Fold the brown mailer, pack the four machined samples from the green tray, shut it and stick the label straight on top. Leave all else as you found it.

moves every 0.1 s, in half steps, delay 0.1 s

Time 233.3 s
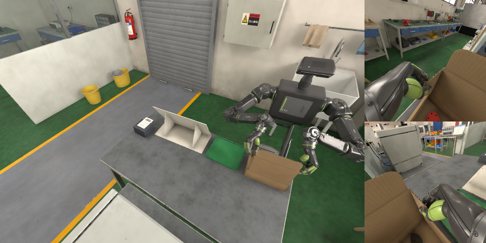C544 R598713400505572431400500493000t518540624i520557626m504552625r488549621l473550609e584715490 L651714371438572469456500590000t519462624i527445627m506450624r490458556l478459551e740703392

Rt499495500i500504500m500505500r500506500l499505500 Lt500505500i501496499m500495500
Rt498482500i500516499m500516499r500520501l499521500 Lt498517499i500485498m499482500r500502503l500501501
Rt498479500i500517498m500519500r500525501l498524501 Lt497521500i498478498m500477501r500501506l501502505
Rt498483500i500521497l501521500 Lt497516500i496479497m500480501l500501504
Ri500515498m501512501l501511499 L501498502500500500500i495486498m501486500r500500503l500501503
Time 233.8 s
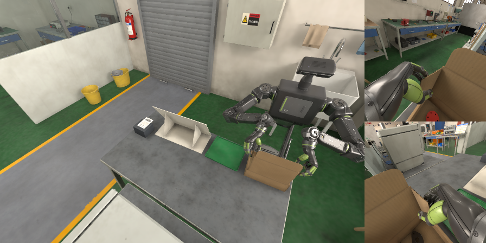C544 R599713399507572431400500491037t516521624i521575625m503571625r487573622l471573610e584715490 L651714371438572470457500590038t517480624i526425625m505428625r490460560l479460554e740703392

Ri500503500m501508500 Li498499501m501492500r500500502l500499503
Rt499499501i500495502m501506500 Li500504502m501495500r500500502
Ri500493502 Lm501499500r500500502l500500503
Rm500499500 Lm500504500r500500502
Ri500497500m499497500 Li500502500m500505500r500500502
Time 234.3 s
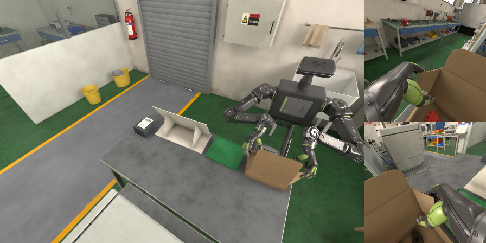C544 R599713399507572431400500490050t515516625i521580625m505581625r487578621l472580609e584715490 L651714371438572470457500590050t515484624i524421625m507417625r490460564l478460558e740703392

R502498504 L503498503l501500501
R501498519500498500500i501497500m500498500 L512498514m500503500
R501498534500496500500 L522498528m500503500l501501501
R502496542498494501500e482496540 L527498534
R499498544498492501500 L529498533500502500500
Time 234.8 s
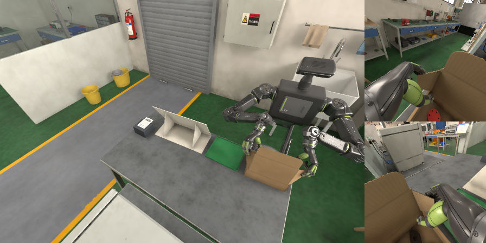C544 R599713404508572431401500488047t515516625i522577625m504578625r487578621l472580609e582715496 L653714375437572470457500590047t515484624i524422625m506422625r490460566l479461560e742704392

R490498543500492500500i499501500 L534498525
R478498537500490500500 L540498512500504500500
R455496523501488502500 L546496481500510500500e572494501
R433496510501486502500 L549496452500514500500m500499500e588484505
R421496498500484500500 L546496433500516500500
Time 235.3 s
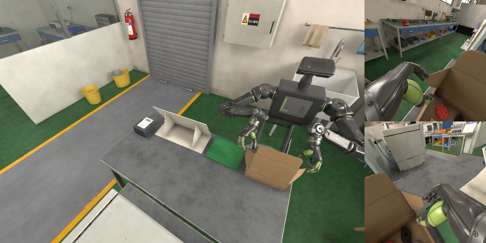C544 R594713412514572432402500480047t515516625i521578625m504578625r487578621l472580609e578714509 L662714377436572472461500592046t515484624i524422625m506423625r490460566l479461560e751704392

R419496486500482500500 L539496426500518500500
R419496473500484500500 L526496416500518500500
R422496459500484500500 L513496410500516500500
R434496441500486500500 L491498411500514500500
R454498430498488501500 L472498423498512501500
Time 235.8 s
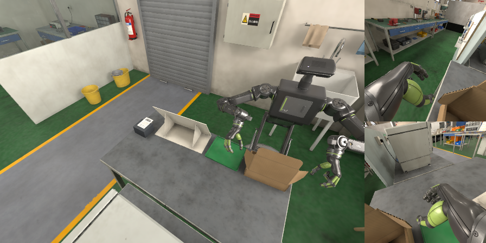C544 R570713406526572436407501464047t515516625i521578625m504578625r487578621l472580609e575710514 L670713354433572484477500597047t515484624i524422625m506422625r490460566l479461560e769701395

R501498445 L457496470e460496488
R549498473499502503500e508504466 L452496524500498500500e454498489
R579494508501516502500 L463496567500486500500e453506491
R583496528500524500500 L474496584498478501500e449508493
R574502517 L471502571
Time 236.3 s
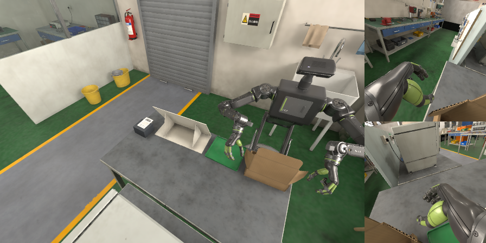C544 R575713397525572435406500465047t515516625i521578625m504578625r487578621l472580609e577710507 L660713353433572484477500597047t515484624i524422625m506422625r490460566l479461560e760701392

R560506493500498500500 L460506545500502500500
R545506477500478500500 L458506524502520499500
R533500475500464500500 L462502513500534500500
R528498478500456500500t502497500 L469498509500544500500t501504500
R525498477500454500500t502495500 L470498506500546500500
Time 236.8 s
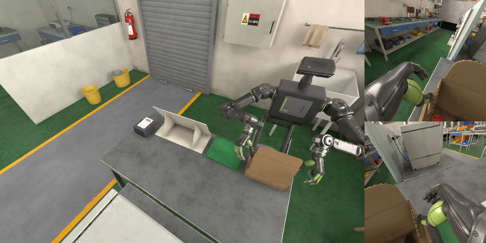C544 R590714395532572439411500454043t513520624i521578625m504578625r487578621l472580609e578713504 L650714364431572492488500599043t514480624i524422625m506422625r490460566l479461560e754703392

R521498476500452500500t503493500 L471498503501546502500t502507501e513490499
R519496477498454501500t504494500 L474498500501546502500t503506501
R517496478498456501500t504495500 L475496497498544501500
R517496478498460501500t504497500 L476496499498540501500
R510498487498476501500t504499500 L483496501498524501500t503501500
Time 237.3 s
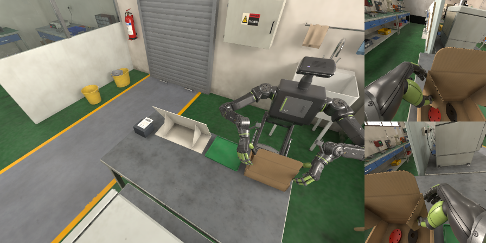C544 R595714390553572456436500423049t514514624i521578625m504578625r487578621l472580609e578711501 L643715366434572519527499596049t514486625i524422625m506422625r490460566l479461560e756701392

Lt504500500
R503496503500500500500t503501501
Rt503502501 L503498503501500502500t504499500
Lt503498500
Rt502502500
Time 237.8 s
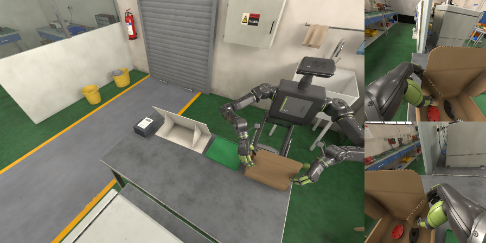C544 R596714389558572461444500417049t516514625i521578625m504578625r487578621l472580609e579710498 L641714366436572526538500593049t515486624i524422625m506422625r490460566l479461560e755701391

Rt502502500 Lt502498500
Rt501500500i500495500m500495500r500495500l500493500 L501498502t501495500i500505500m500505500
R506498498500498500500t499500500 L497498503t500495500
R507500497500496500500t499499500i500495500m500495500r500495500l500493500 L495498504500502500500t499495500i500505500m500505500
R509500496500496500500i500495500m500495500r500495500l500494500 L493500503500504500500t500501500i500505500m500505500
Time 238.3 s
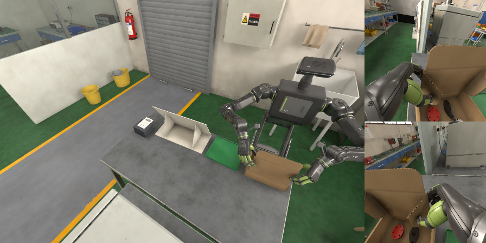C544 R597714388559572462445500416043t515515624i521573625m504574625r488574621l472574609e579710497 L641714366436572526538500593040t515482624i524427625m506427625r490460566l479461560e754701391

R509500496500496500500i500495500m500495500r500495500l500494500 L493500503500506500500t500502500i500505500m500505500
R509500496500496500500i500495500m500495500r500495500l500494500 L493500503i500505500m500505500
R509500496500496500500i500495500m500495500r500495500l500495500 L493498505500504500500i500505500m500505500
R509500496500496500500i500495500m500495500r500495500l500495500 L492498506500504500500i500505500m500505500
R509498496500496500500i500495500m500495500r500495500l500495500 L492498506500504500500i500505500m500505500
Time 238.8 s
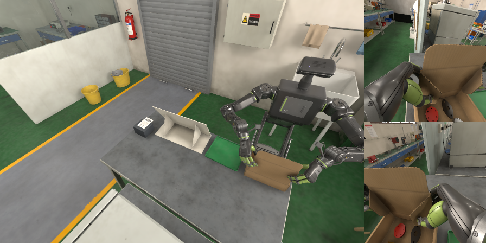C544 R599714387560572465449500414037t514514624i521566625m504566625r488566621l472565609e580711496 L639715367437572530542499591034t514484624i524434625m506434625r490460566l479461560e752701391

R508498494500496500500i500495500m500495500r500495500l500495500 L492500506498504501500i500505500m500505500
R509498496498496501500i500495500m500495500r500495500l500495500 L493500505498504501500i500503500m500505500
R509498496498496501500i500495500m500495500r500495500l500495500 L493500505500506500500t502496500i500501500m500501500
R507498497500496500500i500494500m500495500r500495500l500495500 L493498505t503483498i499506498m500505498r500500499l500499498
R506498498i500494500m500495500r500495500l500495500 L495498504500502500500t504470493i498512495m499510494r500500497l500500497
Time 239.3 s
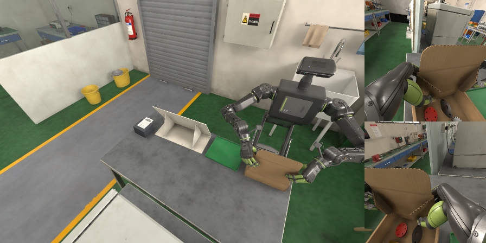C544 R600714386561572467453500412030t513514624i521559626m504559625r487559622l472557609e581711494 L637715367439572532546500589029t514483624i524439626m506439626r490460566l479461560e750701391

Rt502513499i500496498m500499499r500495500l500498500 Lt504465489i497516493m499515492l501500497
Rt503528495i500492496m500497497 Lt502479493i498512495m499511494r500500497l501500497
Rt504539489i499488493m500494496r501496498 Lt500491497i499510497m500509497r500500497
Ri499485493r501493497 Li499511497m499510497l500500498
Rt501519494i499483494m500492498r501492496l500497500 Lt499488496i498511497m499510497r500500497l500500498
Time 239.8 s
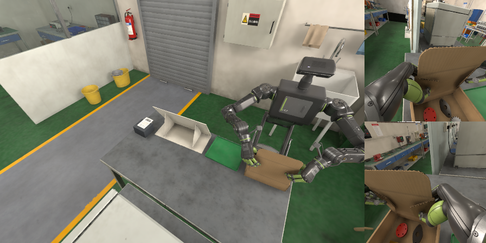C544 R601715385562572468453500412004t515534621i520552623m504553623r488553621l472554609e581711493 L636715368439572533547500588003t516466622i523447623m506447622r490460561l479461555e750701391

Rt501513496i500486495r501494497l500495500 Lt499484495i497512496m499511496l500500498
Rt501517494i499485494m501493498r501494497 Lt499485495i498510497m500509496r500499497l500499498
Rt502522492i498484493m501493497 Lt500482494i498511496m500510496l500499498
Rt502524490i498484492m501493496
Rt502527489i497481491m500489496 Lr499499499l500499499
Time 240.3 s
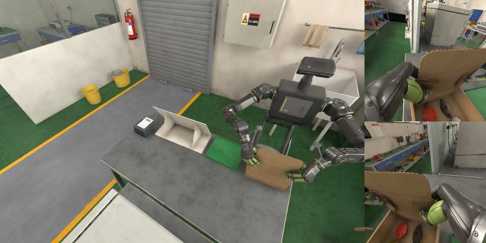C544 R601715386562572467453500412003t515532623i522549624m505551624r488551620l472550609e581711493 L636715368439572533547500588003t515468623i523450624m505449624r491460558l479460553e750701391

Rt500521493i497484494m500491497r500496498
Rt500518494i497486494
Rt501522493i498484493m502491496 Lt499480493i498509496r500498499l500499499
Rt501521493i498487494m501492496r501497499
Rt501525491 Lt500476491i497510496m500510495
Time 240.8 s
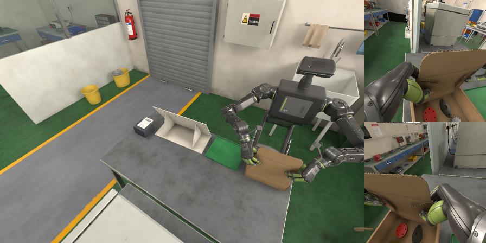C544 R601714386562572467453500412003t515530624i523546624m504548624r488549619l472550609e581711493 L636715368439572533547500588003t514469623i523451624m505450624r490458557l478459551e750701391

Rt500520494i498490496m501494497r500499500 Lt500481494i497508497m500508496
Rt500507499i499497499m501498499 Lt500493499i499503499m499503499
Rt500499500i500501500m500501500r499501500l500501500 Lt500501500i501499500m498499500r500501500
Rt500497500i500503501m499503500r500504500l500504500 Lt500503500i501496500m499497500
Rt500495500i501507502m500505500r500505500l499505500 Lt500504500i501494500m500494500
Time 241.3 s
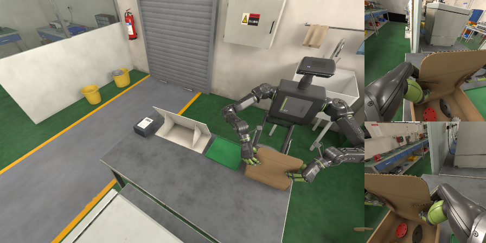C544 R601714386562572467453500412006t515528624i521547625m504549625r487550620l472550609e581711493 L636715368439572533547500588006t515471624i523450624m505450624r490458556l478458551e750701391

Rt500485500i502523501m500519500r500518501l499519501 L503498501t500514500i501482501m500481500r500500503l500501501
Rt501473499i500537498m500530501r500529502l500526501 L503498501t501515500i500485501m500481501r500501504l501502505
Rt502462497i499547494m500532501r500534502l501536498 Lt501513500i500485501m501486501r500501507l500502504
R501498502t502468496i498528498r500524501l500525498 Lt501507500m501494501l501501506
Rt502478494i499509500m500515499r500514499l501514497 Lt501503500r500501504
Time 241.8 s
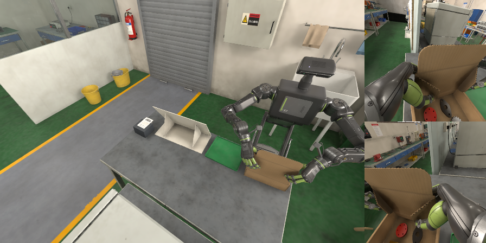C544 R601714386562572467453500412080t515493623i522592624m504583626r487585622l472586609e581711493 L636715368439572533547500588043t514488624i524430626m506429625r490459562l478460555e750701391

Rt500499500m500508499r500506499l501503499 Lt501500500r500500502l501501504
Rt499510503i500497501l501502499 Lt502498500r500500502l500500502
Rt499513505l500501500 Lt502497500l500500501
R499498503t499512503l500501500 L503496501t501496501
R499498503t499510502l500501500 Lt501496501
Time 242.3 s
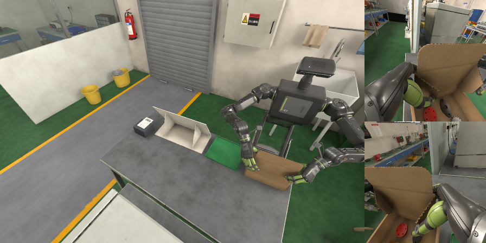C544 R601714386562572467453500412090t516488623i521594625m504593625r487594622l472594607e581711494 L636715368439572533547500588045t515488624i524428626m506428625r490460565l479461559e750701391

R499498503t499508501 L503498501t501496501
L503498501t500497500
R499496503
R500496504t498502500 L504498500t500498500
R496496506t498501500 L509496501t500497500i500502500m500501500
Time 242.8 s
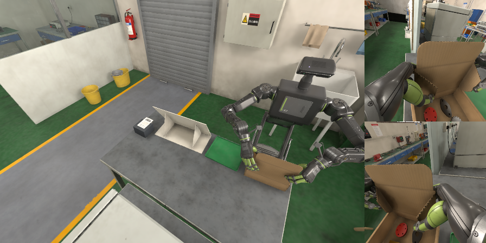C544 R600714386562572467453500412082t516497625i521593625m504593625r487594622l472594607e581711494 L637715368439572533547500588041t516484625i524428626m506428625r490459566l479461559e750701391

R491494510t499500500 L517492499t500493499i499504499m500503499r500500499l500500499
R478486520t499499500 L529486492t500495499m500502499r500500497l500500497
R464478528 L544478486t500496499i499506499m500503499
R451472533 L559470480t500497500i500503500r500500497
R442466539 L567466474m500501500r500499498l500499498e547482504
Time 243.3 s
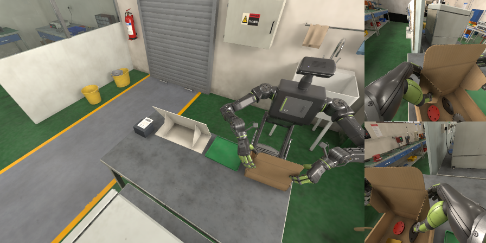C544 R595712390562572467453500412084t514495624i521593625m504593625r487594622l472594607e579709497 L643712366439572533547500588034t516479624i523430625m506430624r490460563l478461557e755700391

R439464540t500501501 L570466471t499501501i500497500m500497501r500500502l500500502e548482506
R443464534500498506500t501501500 L568472476497504499500m500496501r500500504l501501503e547486509
R473462509506498526500t501503500 L563492500483520501500r500501503
R506454482513500547500t501505499 L560512525467538503500r500500502
R526450468517500556500 L559526538460548502500
